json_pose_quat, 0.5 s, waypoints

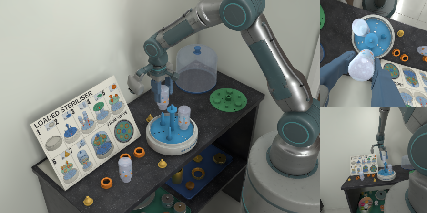R 579 30 1019, 1 -2 -100, 11 99 -2, 47. Base. Camera -221 1066 2101, 46 -60 -65, -80 -60 -1
{"arm": {"position": [0.579, 0.030, 1.019], "rotation": [0.003, 0.057, 0.998, -0.010], "gripper": 0.047}, "base": [0.000, 0.000, 0.000]}

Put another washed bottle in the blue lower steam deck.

{"arm": {"position": [0.579, 0.034, 1.007], "rotation": [0.004, 0.057, 0.998, -0.006], "gripper": 0.044}}
